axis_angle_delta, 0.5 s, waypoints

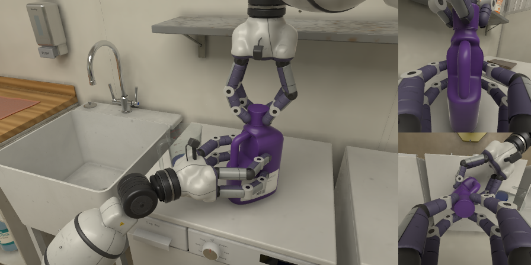R 823 54 275, 0 0 -100, -21 98 0, 27, tips 30 -27 233, 29 26 233, -29 18 233, -29 -18 232. L 813 59 130, 82 -57 0, -57 -82 0, 77, tips 30 51 233, 29 -51 234, -29 -53 234, -29 53 233. Camera 151 -147 597, 76 43 -49, 48 -88 -2

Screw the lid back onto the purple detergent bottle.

right position: 0.1 -0.1 -0.1; rotation: 0.01 0.00 -1.00 1.5; gripper: 1.4; thumb: 0.0 -0.1 0.0; index: 0.0 0.0 0.1; middle: 0.0 0.1 0.0; ring: 0.0 -0.1 0.0
left position: 0.1 -0.1 0.1; rotation: -0.03 0.04 1.00 1.6; gripper: 6.8; thumb: 0.0 0.1 0.0; index: 0.0 -0.1 0.0; middle: 0.0 -0.1 0.0; ring: 0.0 0.0 0.1
